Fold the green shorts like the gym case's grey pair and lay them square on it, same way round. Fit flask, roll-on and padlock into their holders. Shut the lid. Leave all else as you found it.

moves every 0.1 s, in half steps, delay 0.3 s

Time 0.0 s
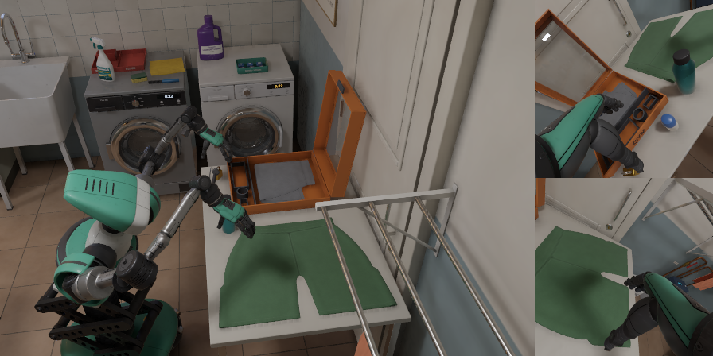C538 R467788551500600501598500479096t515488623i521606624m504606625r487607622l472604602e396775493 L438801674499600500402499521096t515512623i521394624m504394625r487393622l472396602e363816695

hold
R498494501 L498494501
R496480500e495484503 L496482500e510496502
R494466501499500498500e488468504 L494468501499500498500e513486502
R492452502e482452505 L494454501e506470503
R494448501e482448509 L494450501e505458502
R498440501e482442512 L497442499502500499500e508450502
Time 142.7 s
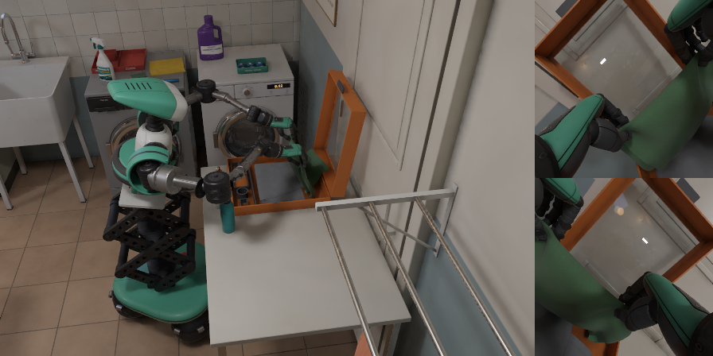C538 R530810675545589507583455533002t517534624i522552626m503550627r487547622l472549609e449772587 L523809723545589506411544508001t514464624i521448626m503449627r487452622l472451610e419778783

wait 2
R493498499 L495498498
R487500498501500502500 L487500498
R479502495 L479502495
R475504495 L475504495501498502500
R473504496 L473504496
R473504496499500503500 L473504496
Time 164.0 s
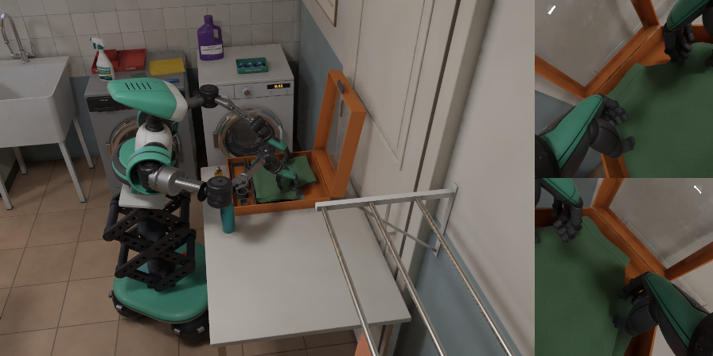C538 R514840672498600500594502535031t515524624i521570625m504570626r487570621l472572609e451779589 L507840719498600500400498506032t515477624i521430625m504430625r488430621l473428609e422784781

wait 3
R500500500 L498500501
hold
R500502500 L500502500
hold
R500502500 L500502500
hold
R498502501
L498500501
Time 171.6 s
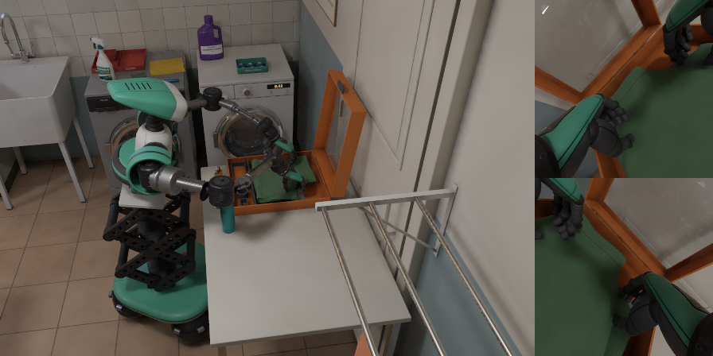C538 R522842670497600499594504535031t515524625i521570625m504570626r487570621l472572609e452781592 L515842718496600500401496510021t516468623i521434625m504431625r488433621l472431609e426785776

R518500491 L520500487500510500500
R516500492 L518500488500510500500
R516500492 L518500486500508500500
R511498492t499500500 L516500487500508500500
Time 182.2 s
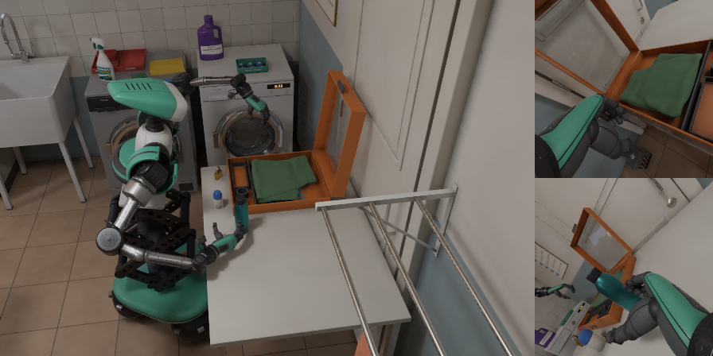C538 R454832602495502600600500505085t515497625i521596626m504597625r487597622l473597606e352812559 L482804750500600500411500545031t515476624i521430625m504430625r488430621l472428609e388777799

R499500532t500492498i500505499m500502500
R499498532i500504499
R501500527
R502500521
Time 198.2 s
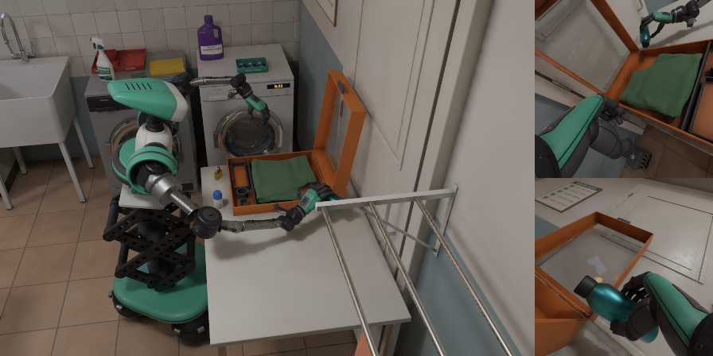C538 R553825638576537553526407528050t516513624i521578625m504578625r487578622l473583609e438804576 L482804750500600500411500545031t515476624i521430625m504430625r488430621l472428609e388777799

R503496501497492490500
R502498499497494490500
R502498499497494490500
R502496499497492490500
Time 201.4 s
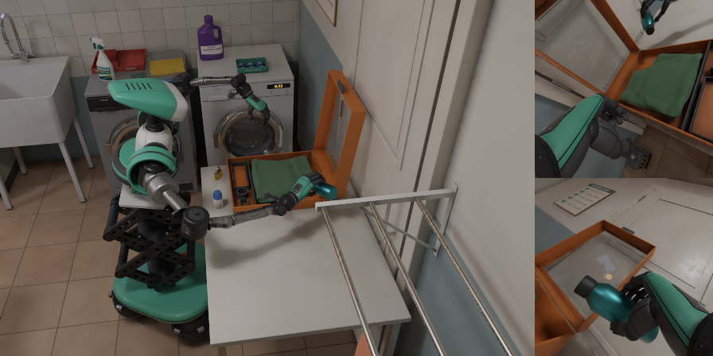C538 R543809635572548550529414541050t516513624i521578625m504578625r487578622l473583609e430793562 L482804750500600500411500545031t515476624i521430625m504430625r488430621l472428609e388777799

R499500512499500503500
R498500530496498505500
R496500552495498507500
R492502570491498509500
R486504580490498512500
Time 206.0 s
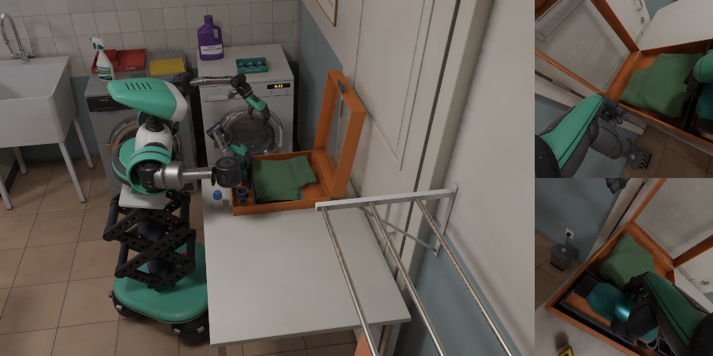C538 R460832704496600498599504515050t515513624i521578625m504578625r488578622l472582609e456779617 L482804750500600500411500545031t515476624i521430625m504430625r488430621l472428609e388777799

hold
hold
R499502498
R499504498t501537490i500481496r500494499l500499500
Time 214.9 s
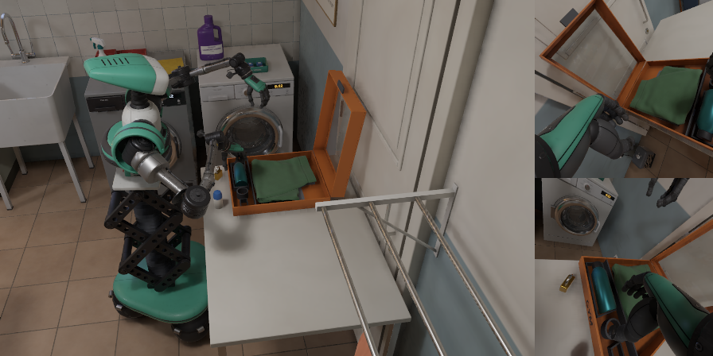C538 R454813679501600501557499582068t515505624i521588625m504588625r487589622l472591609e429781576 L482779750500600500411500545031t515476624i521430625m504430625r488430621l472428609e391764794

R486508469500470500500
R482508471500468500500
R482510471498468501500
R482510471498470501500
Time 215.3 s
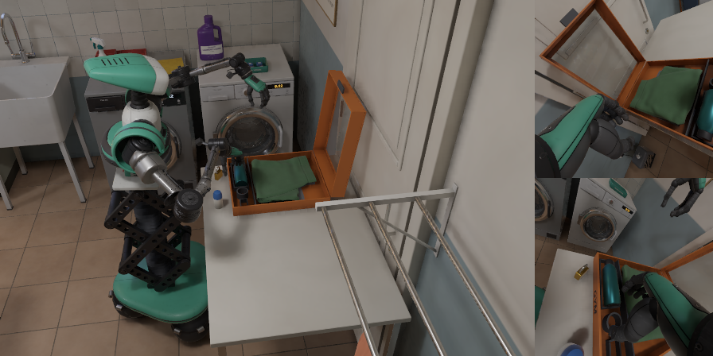C538 R452815673501600501538499592068t515505624i521588625m504588625r487589622l472591609e424778568 L482779750500600500411500545031t515476624i521430625m504430625r488430621l472428609e391764794

R480510472500470500500
R478512471500470500500
R476512472500468500500
R476512472498468501500
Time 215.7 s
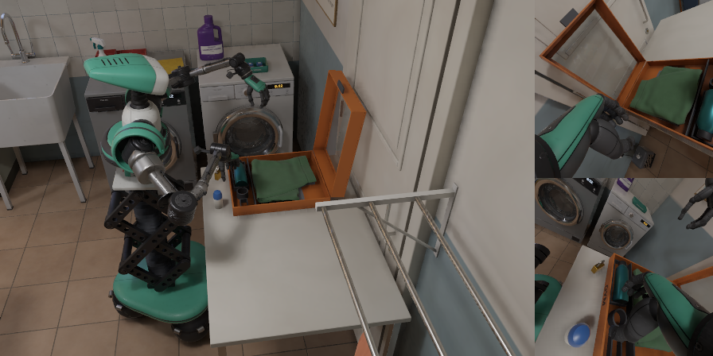C538 R449817667501600500517500599068t515505624i521588625m504588625r487589622l472591609e420776563 L482779750500600500411500545031t515476624i521430625m504430625r488430621l472428609e391764794

R478512471498470501500e488488486
R476512472500470500500
R479510477500474500500
R483508482500480500500
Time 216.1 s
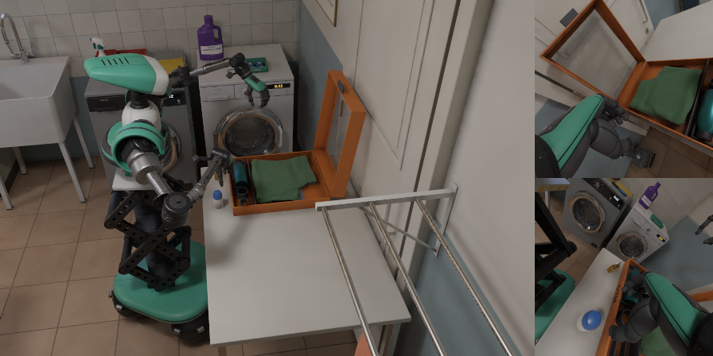C538 R444819661501600500494500600068t515505624i521588625m504588625r487589622l472591609e416774559 L482779750500600500411500545031t515476624i521430625m504430625r488430621l472428609e391764794

R490504490500488500500
hold
R500500500
hold
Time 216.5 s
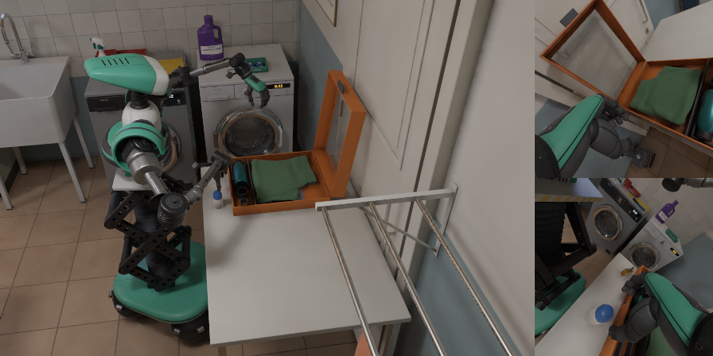C538 R439821656501600501476500597068t515505624i521588625m504588625r487589622l472591609e413773557 L482779750500600500411500545031t515476624i521430625m504430625r488430621l472428609e391764794

hold
R500504500498500501500
R499512498
R499520498
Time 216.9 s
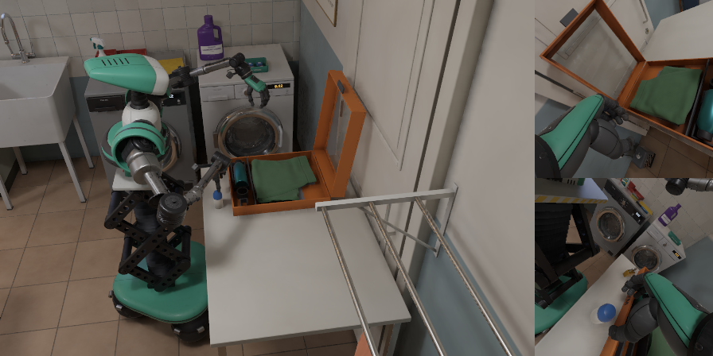C538 R439822655501600501474500596068t515505624i521588625m504588625r487589622l472591609e413773557 L482779750500600500411500545031t515476624i521430625m504430625r488430621l472428609e391764794

R501526497
R499530498499498503500
R499530498
R499530498
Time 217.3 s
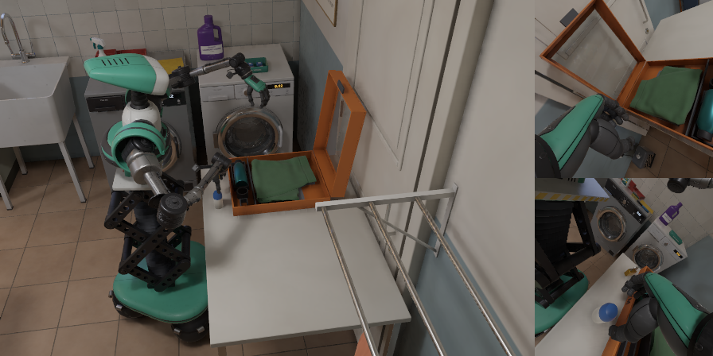C538 R439824655501600500474500596068t515505624i521588625m504588625r487589622l472591609e413773557 L482779750500600500411500545031t515476624i521430625m504430625r488430621l472428609e391764794

R500528500
R500528500
R500528500
R497526499
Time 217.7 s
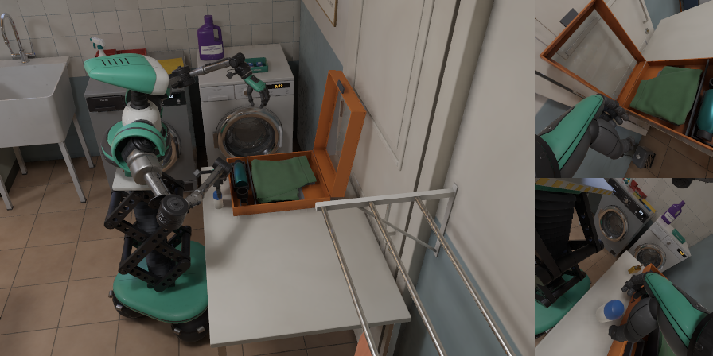C538 R439830655499600500473500596068t515505624i521588625m504588625r487589622l472591609e413776558 L482779750500600500411500545031t515476624i521430625m504430625r488430621l472428609e391764794

R500520500
R500510500
hold
hold
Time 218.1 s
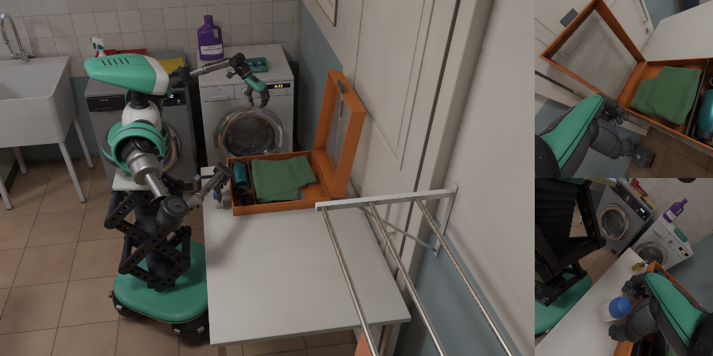C538 R439836655499600500473500596068t515505624i521588625m504588625r487589622l472591609e412778559 L482779750500600500411500545031t515476624i521430625m504430625r488430621l472428609e391764794

R500500500t500506500i500495500m500495500r500496500l500494501
hold
Rt500506500i500495500m500495500r500495500l500495500
Rt500505500i500495500m500495500r500495500l500496500
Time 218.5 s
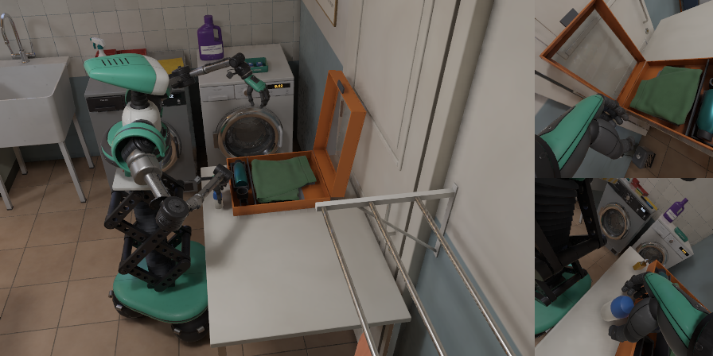C538 R439838655499600500473500596067t515505624i521588625m504588625r487589622l472591609e412778559 L482779750500600500411500545031t515476624i521430625m504430625r488430621l472428609e391764794

Rt500505500i500495500m500495500r500495500l500496500
Rt500504500i500495500m500495500r500495500l500496500
Rt500504500i500495500m500495500r500495500l500496500
Rt500504500i500495500m500495500r500495500l500496500
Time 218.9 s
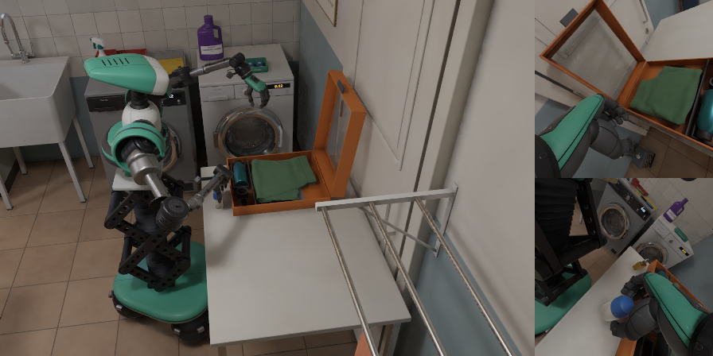C538 R439838655499600500473500596053t515513624i521581625m504581625r487582622l472583609e412778559 L482779750500600500411500545031t515476624i521430625m504430625r488430621l472428609e391764794

Rt500504500i500495500m500495500r500495500l500496500
Rt500503500i500495500m500495500r500494500l500496500
Rt500504500i500495500m500495500r500494500l500496500
Rt499500500i501500500m500495500r500494500l500495500
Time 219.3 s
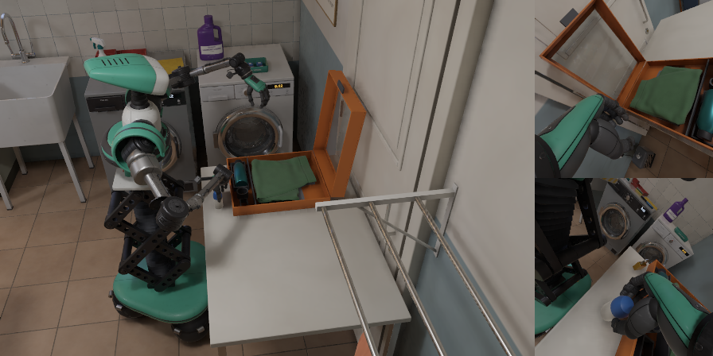C538 R439838655499600500473500596041t515518624i521574625m504575625r487576622l472577609e412778559 L482779750500600500411500545031t515476624i521430625m504430625r488430621l472428609e391764794

Rt500499500m500495500r500494500l500495500
Ri500501500m500497500r500494500l500495500
Rt501506499i500497499m500500499r500497500l500496500
Rt500509499i500495499m500500499
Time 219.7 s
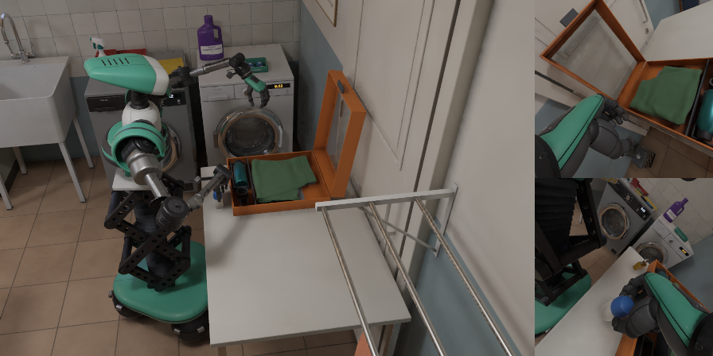C538 R439838655499600500473500596036t515519624i521572625m504569626r487568622l472572609e412778559 L482779750500600500411500545031t515476624i521430625m504430625r488430621l472428609e391764794

hold
Rt500508499m500498499
Rt501509499i499495499m500497499
Ri499494499
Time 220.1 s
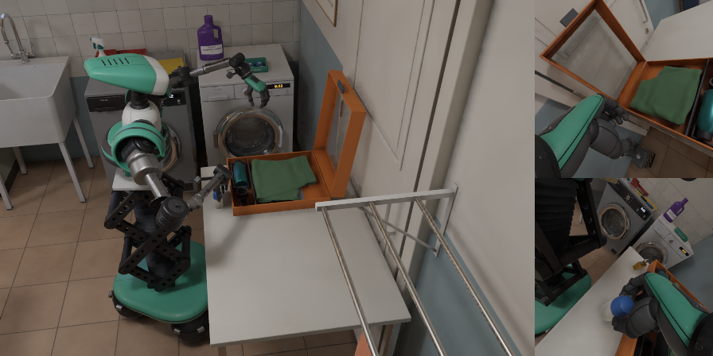C538 R439838655499600500473500596035t515520624i521571625m504569625r487564622l472567609e412778559 L482779750500600500411500545031t515476624i521430625m504430625r488430621l472428609e391764794

Rt501510498i499493499m500496499l501499500
R500494500r500499500
R500484500t500511498l500499500
R500470500
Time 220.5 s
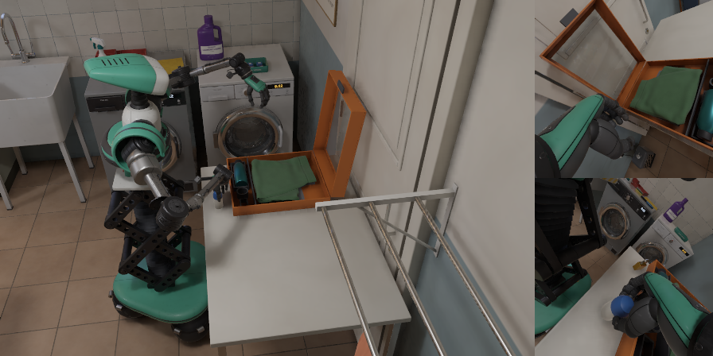C538 R439838655499600500473500596034t515521624i521571625m504569625r487564622l472567609e412778559 L482779750500600500411500545031t515476624i521430625m504430625r488430621l472428609e391764794

R501458502i500492499
R503452501501504497500t501512498m501495499
R505454502502508499500t501514497i500491498
R510458506500514500500
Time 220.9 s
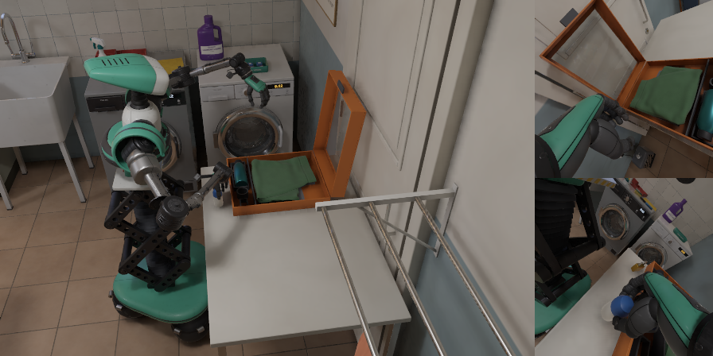C538 R439834655499600500473500596033t515521624i521571625m504569625r487563622l472566609e412777558 L482779750500600500411500545031t515476624i521430625m504430625r488430621l472428609e391764794

R520460512500520500500
R529462516500524500500
R537466519500524500500e519492510
R540472519500524500500e523492513
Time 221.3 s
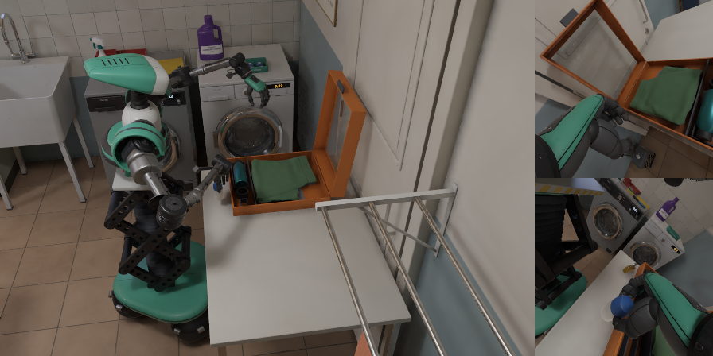C538 R441825656500600500480500598033t515521624i521570625m504568626r487563622l472566609e413774557 L482779750500600500411500545031t515476624i521430625m504430625r488430621l472428609e391764794

R540482519500526500500
R538492520500526500500
R536496521500524500500
R535500520499524498500
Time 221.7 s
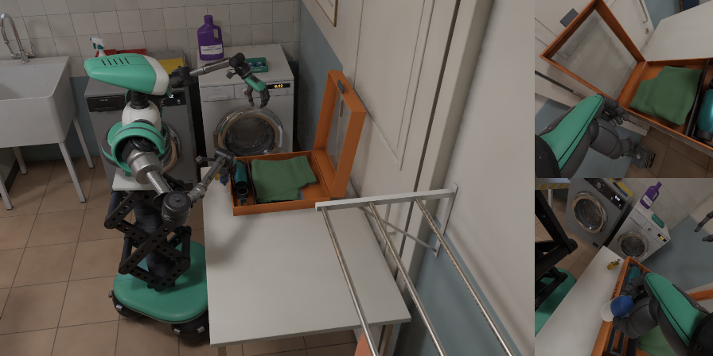C538 R448818660500600500498500600033t515521624i521570625m504568626r487563622l472566609e416773559 L482779750500600500411500545031t515476624i521430625m504430625r488430621l472428609e391764794

R534504521501526497500
R535508522502526499500
R535514522500524500500
R534518521499522498500
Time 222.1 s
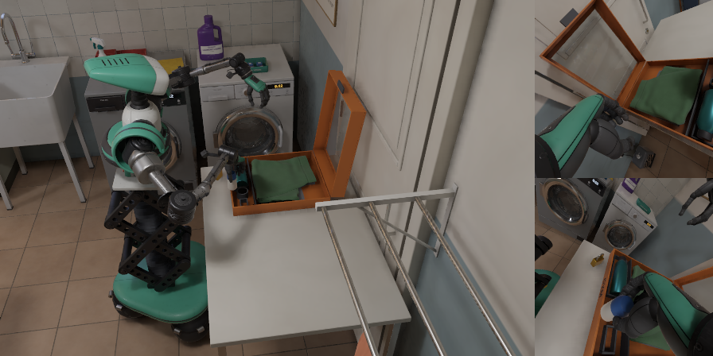C538 R456818664500600500516500599033t515521624i521570625m504568626r487563622l472566609e420774563 L482779750500600500411500545031t515476624i521430625m504430625r488430621l472428609e391764794

R527518517499518498500
R518514513500514500500
R508506507
hold
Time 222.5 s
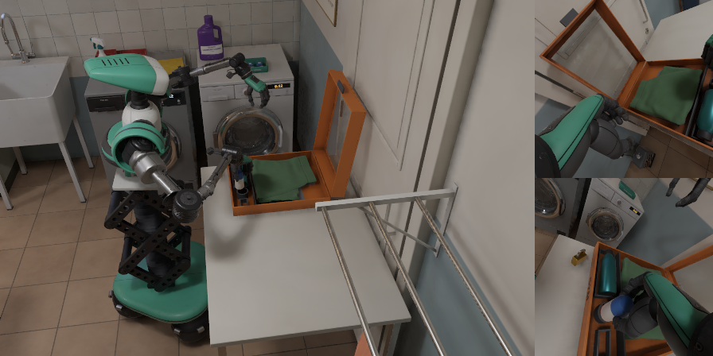C538 R463821668500600500533500595033t515521624i521570625m504568626r487563622l472566609e424777567 L482779750500600500411500545031t515476624i521430625m504430625r488430621l472428609e391764794

hold
R499500498501500497500
R499504498
R499508498502500499500
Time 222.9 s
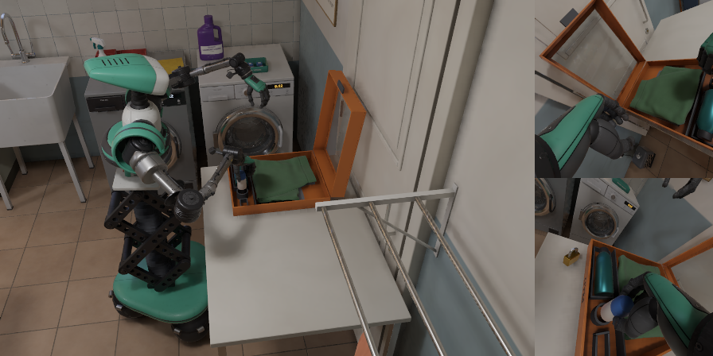C538 R465823670500600500537500593033t515521624i521570625m504568626r487563622l472566609e425778569 L482779750500600500411500545031t515476624i521430625m504430625r488430621l472428609e391764794

R499510498504500498500
R497510499
R497510499504500498500
R497508499t502514497m500495498
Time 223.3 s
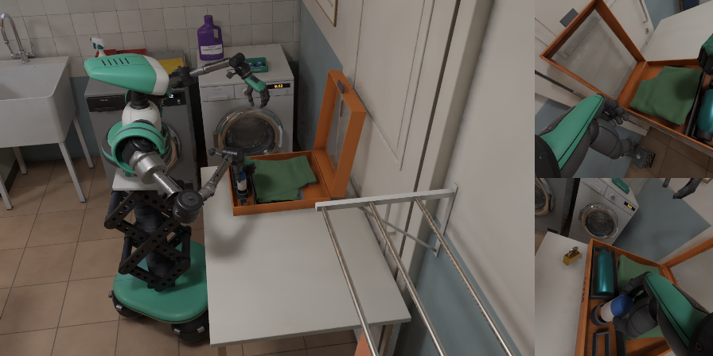C538 R465824670501600501537499593033t515521624i521570625m504568626r487563622l472566609e424779569 L482779750500600500411500545031t515476624i521430625m504430625r488430621l472428609e391764794

R499506498502500499500
R500504500
hold
hold
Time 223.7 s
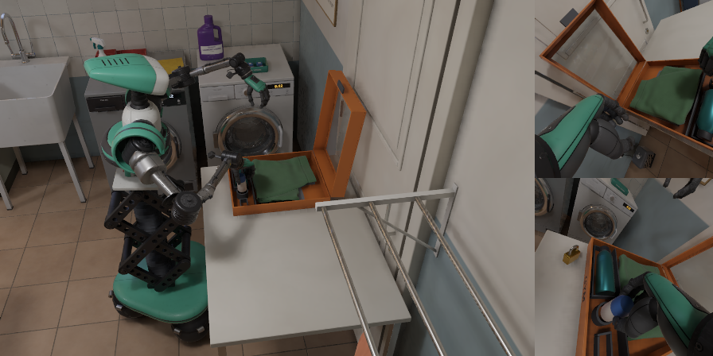C538 R465826669502600503537497593033t515521624i521570625m504568625r487563622l472566609e423780568 L482779750500600500411500545031t515476624i521430625m504430625r488430621l472428609e391764794

hold
R498498501
R497500499
R497502499
R497504499
R500504500
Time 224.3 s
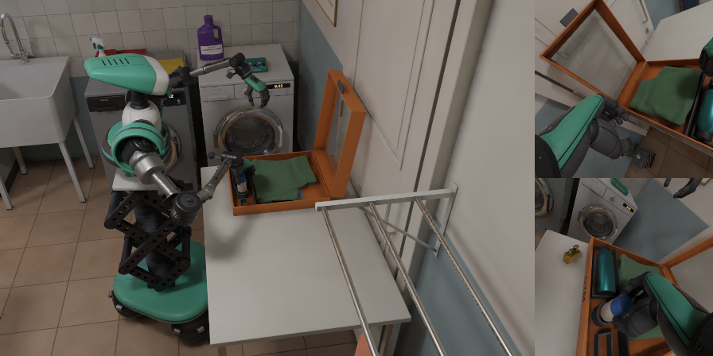C538 R465826669502600503537496593033t516521624i521570625m504568625r487563622l472566609e423780568 L482779750500600500411500545031t515476624i521430625m504430625r488430621l472428609e391764794

R500504500
R500504500
R500504500
R500506500
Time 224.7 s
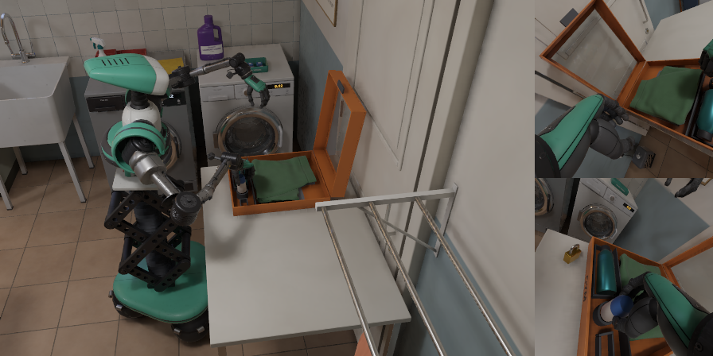C538 R465827669502600503537496593033t516521624i521570625m504568625r487563622l472566609e422780568 L482779750500600500411500545031t515476624i521430625m504430625r488430621l472428609e391764794

R500508500
R500508500
R498508501
R498508501
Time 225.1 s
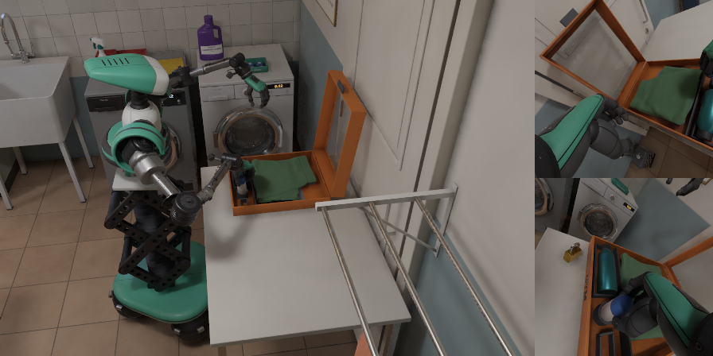C538 R465829669502600503537496593033t516521624i521570625m504568625r487563622l472566609e422781568 L482779750500600500411500545031t515476624i521430625m504430625r488430621l472428609e391764794

R500510500
R500508500
R499508498
R500508500
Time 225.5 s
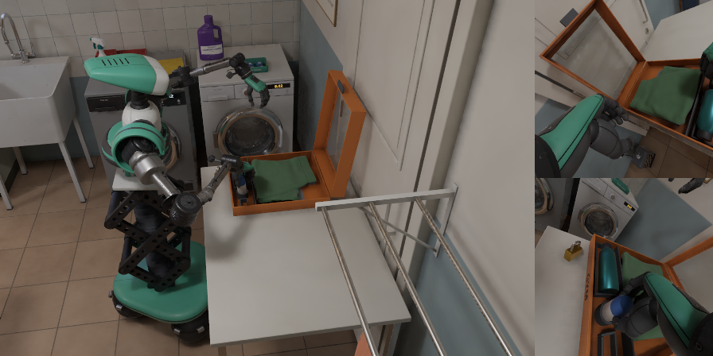C538 R465831669502600503537496593033t516521624i521570625m504568625r487563622l472566609e422781568 L482779750500600500411500545031t515476624i521430625m504430625r488430621l472428609e391764794

R500508500
R500508500
R500508500t500514498m500496499
R500508500
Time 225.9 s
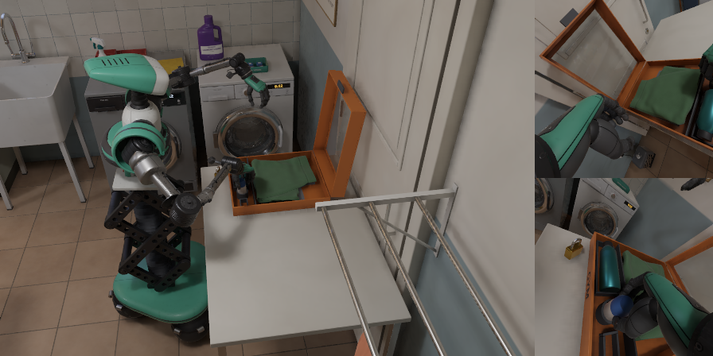C538 R465833669502600503537496593033t516521624i521570625m504568625r487563622l472566609e422782568 L482779750500600500411500545031t515476624i521430625m504430625r488430621l472428609e391764794

R500506500
R500506500
R498504501
R497504499
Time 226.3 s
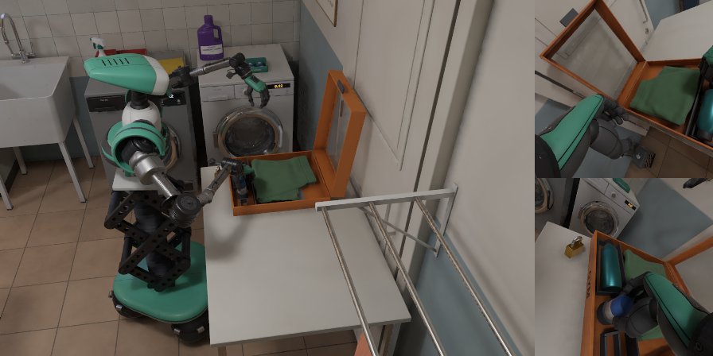C538 R465835669502600503537496593033t515521625i521570625m504568626r487563622l472566609e421783568 L482779750500600500411500545031t515476624i521430625m504430625r488430621l472428609e391764794

R499504498
R499506498
R500506500
R500498500
